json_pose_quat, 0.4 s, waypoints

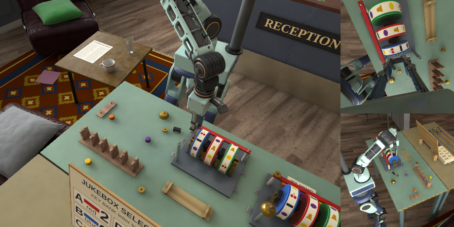R 424 155 183, -2 0 -100, 100 -8 -2, 33. Base. Camera 941 279 855, -59 -27 -76, -46 88 5
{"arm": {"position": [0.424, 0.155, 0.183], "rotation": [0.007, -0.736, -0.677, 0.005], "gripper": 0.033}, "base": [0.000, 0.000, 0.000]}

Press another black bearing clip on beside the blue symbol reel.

{"arm": {"position": [0.424, 0.156, 0.174], "rotation": [0.008, -0.736, -0.677, 0.003], "gripper": 0.024}}
